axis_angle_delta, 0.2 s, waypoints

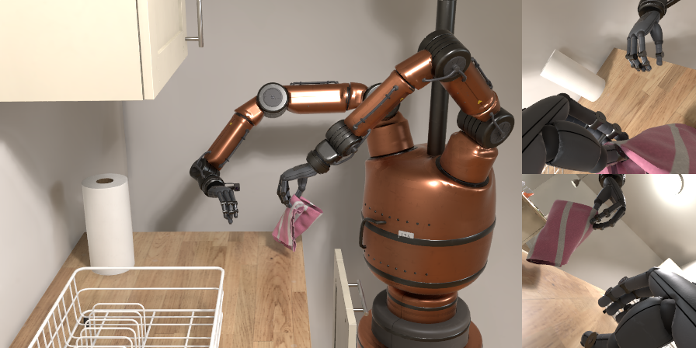R 542 -281 969, 26 63 -73, 28 68 68, 30, tips 13 18 104, 18 60 106, 3 61 105, -11 61 103. L 516 -82 1063, 12 -8 -99, -64 76 -14, 0, tips 13 -31 105, 20 -43 106, 4 -45 105, -11 -39 103. Camera 1668 1024 1694, -65 -68 -33, -72 69 -1

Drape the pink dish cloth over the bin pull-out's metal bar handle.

right position: 0.0 0.0 0.0; rotation: -0.95 0.19 -0.25 0.1; thumb: 0.0 0.0 0.0; index: 0.0 0.0 0.0; middle: 0.0 0.0 0.0; ring: 0.0 0.0 0.0
left position: -1.8 4.4 0.2; rotation: 0.67 -0.67 0.32 3.2; gripper: 0.0; thumb: 0.2 -2.1 -0.8; index: -0.4 1.1 -0.5; middle: 0.0 0.6 -0.3; ring: 0.0 0.0 0.0
